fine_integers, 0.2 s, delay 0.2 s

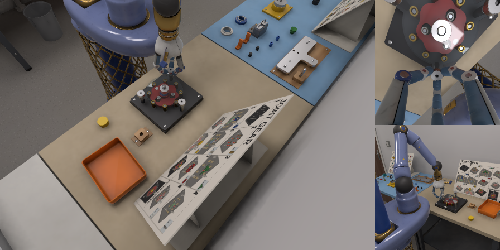R 335 -51 928, 0 -1 -100, -100 -8 0, 20, tips 0 -19 146, 14 8 145, -16 9 146. Base. Camera 736 -418 1517, -30 36 -88, 73 68 3
33452,-5088,92785,23074,-21193,103,1986,0,-1860,14579,1434,838,14515,-1646,863,14612,0,0,0

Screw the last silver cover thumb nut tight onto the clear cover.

33446,-5202,92856,23162,-21087,115,2124,0,-1984,14592,1519,953,14526,-1745,889,14627,-1,-4,-1
